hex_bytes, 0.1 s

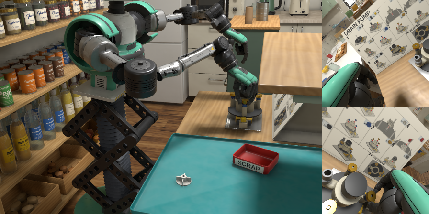R 282 464 1103, -1 100 -2, 92 0 -40, 8, tips 15 28 124, 16 59 124, 6 45 63, -10 42 56, -22 41 51. L 306 386 1369, 0 100 0, -96 0 28, 18, tips 15 -23 124, 15 -70 125, 6 -44 75, -10 -40 66, -21 -39 59. Base. Camera 558, -2 39 92, 100 5 0

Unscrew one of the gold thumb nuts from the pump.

8088027FE8057F059CFFF80481C7F38057D47EF800800800800800800800800800800800800800800800CF8800800800800800800800800800800800800800800800800800800
